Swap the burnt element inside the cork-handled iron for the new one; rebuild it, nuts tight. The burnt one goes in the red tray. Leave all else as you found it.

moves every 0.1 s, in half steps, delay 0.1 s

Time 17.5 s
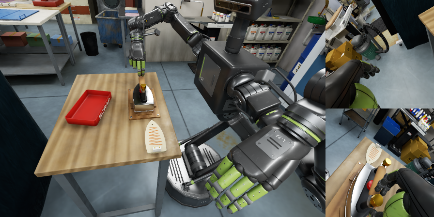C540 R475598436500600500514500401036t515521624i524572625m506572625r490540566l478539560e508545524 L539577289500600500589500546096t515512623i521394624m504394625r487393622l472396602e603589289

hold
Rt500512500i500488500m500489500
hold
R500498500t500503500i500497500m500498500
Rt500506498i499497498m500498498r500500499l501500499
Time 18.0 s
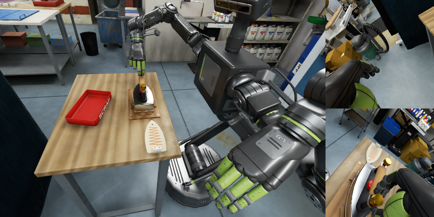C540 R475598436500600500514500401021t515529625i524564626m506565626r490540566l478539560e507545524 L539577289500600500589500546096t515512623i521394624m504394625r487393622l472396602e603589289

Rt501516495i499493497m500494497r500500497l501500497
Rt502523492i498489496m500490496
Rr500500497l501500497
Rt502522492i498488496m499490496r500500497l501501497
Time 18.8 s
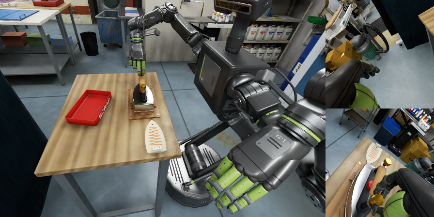C540 R475598436500600500514500401018t515531624i524563625m505563624r490540560l479540554e508545524 L539576289500600500589500546096t515512623i521394624m504394625r487393622l472396602e603589289

Rr500501498l500501498
hold
R500498500i499492498l500501499
Rr499501499l500501499
hold
Rr500501499
R501498501501496499500r500502499
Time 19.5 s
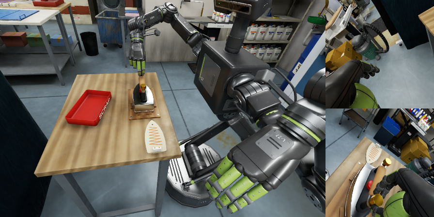C540 R475598436500600500514500401019t516530624i524563625m507563624r490541557l478541551e507545524 L539576289500600500589500546096t515512623i521394624m504394625r487393622l472396602e603589289

R501498501500484500500
R500498500500470500500
R501498501500456500500t500518494i498491497m499493497
R501498501500446500500t499520493i498490496m499493497
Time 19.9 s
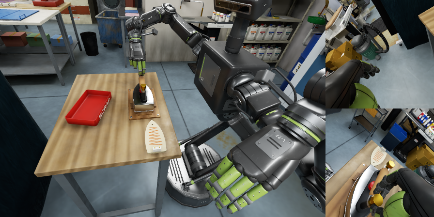C540 R475598436500600500534500406018t517530624i524564625m506563624r490543556l478541551e504546521 L539576289500600500589500546096t515512623i521394624m504394625r487393622l472396602e603589289

R501498501500440500500t500522492i498489496m500492496
R501498501500438500500t499522492m500492497
R501498501500436500500
R501498501500440500500
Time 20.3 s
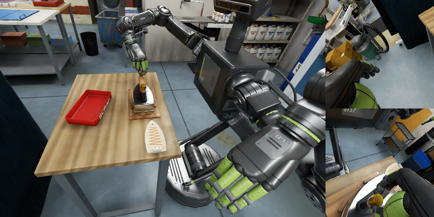C540 R475598436500600500572500431018t516530624i523564625m506563624r490543556l478541551e496548512 L539577289500600500589500546096t515512623i521394624m504394625r487393622l472396602e603589289

R501498501500462500500t499519493i499490497m500493497
R501498501500482500500t499522493i499489497m500491497
R501498501500476500500
R501498501501460501500t499518494i498491497m500493497
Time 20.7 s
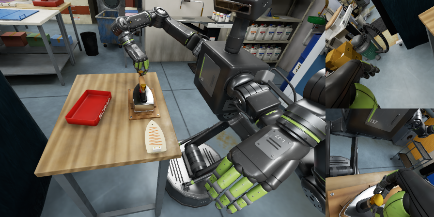C540 R475598436500600500587500450018t515530624i524563625m506563625r490543556l478541551e492549507 L539576289500600500589500546096t515512623i521394624m504394625r487393622l472396602e603589289

R501498501501470501500t500521493i498490497m500492497e490494473
Rt500519494i498491497m500493497
Rt500521493i499490497m500492497
R501498501500500500500t500522492m500491496
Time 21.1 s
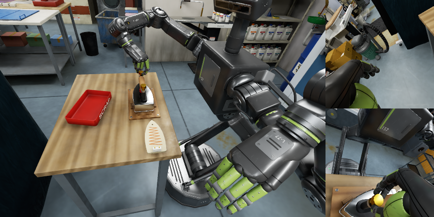C540 R475598436500600500593500462018t515530624i524563625m506563624r490543556l478541551e491548503 L539577289500600500589500546096t515512623i521394624m504394625r487393622l472396602e603589289

R501498501500496500500t500515495i499493498m500495498l500501500
R501498501500476500500t499513496i499494498
R501498501500452500500t499512496m500496498
R501498501500424500500i499495498
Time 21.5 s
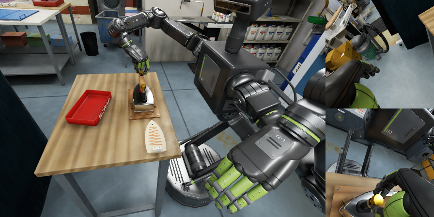C540 R475598436500600500598500480019t515530624i524563625m506563624r490543556l478542551e489549499 L539577289500600500589500546096t515512623i521394624m504394625r487393622l472396602e603589289

R501498501500400500500t500513496i499494498m500495498e479494430
R500498500500390500500t500515496i498493498m500494498e494464425
R500498500500388500500t500516495i498492498m500493498e513436426
R501496501500388500500e530420432
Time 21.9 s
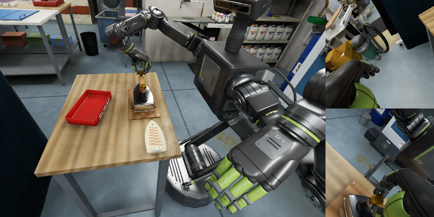C540 R475598436500600500584500555018t515531624i524564625m506564625r490543556l478542551e488542484 L539577288500600500589500546096t515512623i521394624m504394625r487393622l472396602e603589289

R501496501500388500500e537426447
R501498501499388501500t500514495e533444471
R501498501499386501500e535450490
R500498503499388501500e531460511
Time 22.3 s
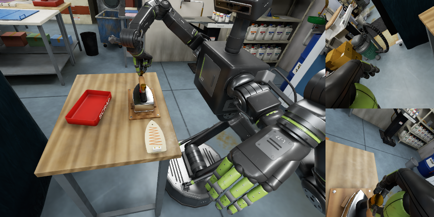C540 R475598435500600500515500599018t515531624i524564625m506564625r490543556l478542551e495529477 L539577289500600500589500546096t515512623i521394624m504394625r487393622l472396602e603589289

R500496503499388501500
R501496501499388501500
R501498501500388500500e517500566
R500498503500388500500
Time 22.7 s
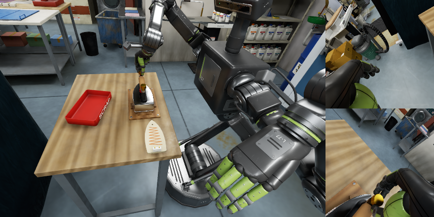C540 R475598436500600500436500577018t514530624i524563625m506564625r490543556l478542551e499527488 L539577289500600500589500546096t515512623i521394624m504394625r487393622l472396602e603589289

R501498501500390500500
R501498501499390501500
R500498503499390499500
R500498503500390500500t501512497i499494498m500494498
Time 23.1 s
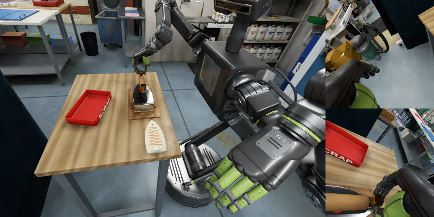C540 R475598436500600500400500505018t514530624i523563625m506564625r490543556l478542551e503536511 L539576289500600500589500546096t515512623i521394624m504394625r487393622l472396602e603589289

R501498501500394500500
R500498503500400500500t501510498i499495499m500496498
R499498501500406500500e525552555
R499498501499416501500t501512497i499494498m500495498
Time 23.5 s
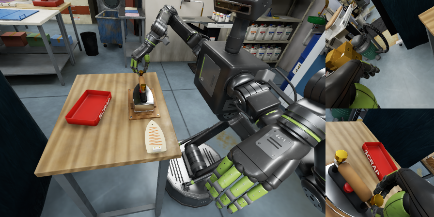C540 R475598436500600501424501435019t515529624i523563625m506563624r490543556l478542551e508550527 L539576289500600500589500546096t515512623i521394624m504394625r487393622l472396602e603589289

R499498501499432501500t500514496i499493498m500494498
R499498501500452500500t500512496i499495498m500495498
R499498501500476500500
Rt500511497m500496498
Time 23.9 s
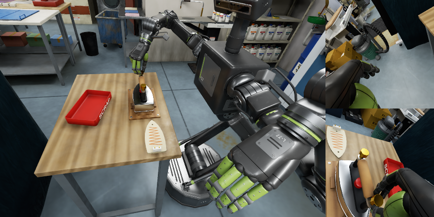C540 R475598436500600500452500412019t515529624i523563625m506563624r490543556l478542551e509555530 L539576289500600500589500546096t515512623i521394624m504394625r487393622l472396602e603589289

Rt500512497
Rt500514496i499494498m500495498
Rt500508498i500496499m500497499
R500498500500502500500t500501500i500499500m500499500
R500498500500510500500t500498500i500502500m500502500
R500498500500524500500t500496500i500504500m500504500
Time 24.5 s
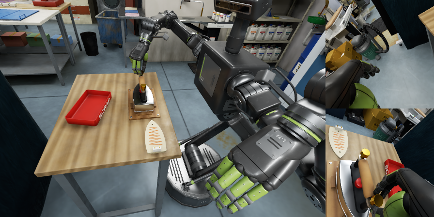C540 R475598436500600500451500413021t515528624i524564625m506564625r490543556l478542551e509555530 L539576289500600500589500546096t515512623i521394624m504394625r487393622l472396602e603589289

R501498501500540500500t500496500i500505500m500504500e503478494
R501500501500558500500i500503500
R501500501500574500500i500502500m500502500r500498503l500498503
R500500500501586499500m500502500r500497504l500499503e481444451
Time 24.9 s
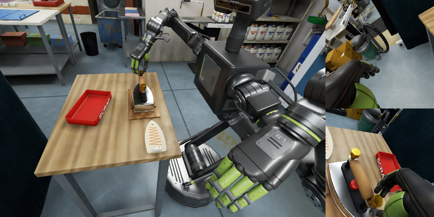C540 R475598436500600500424500435029t515524624i524568625m506568625r490543556l478542551e508549527 L539576289500600500589500546096t515512623i521394624m504394625r487393622l472396602e603589289

R500498500500596500500i500501500r500500505l500499503
R500498500500604500500i500501500m501501501r500500503l501498504
R499498499500610500500e470430393
R497500500500612500500r500500502l501499503
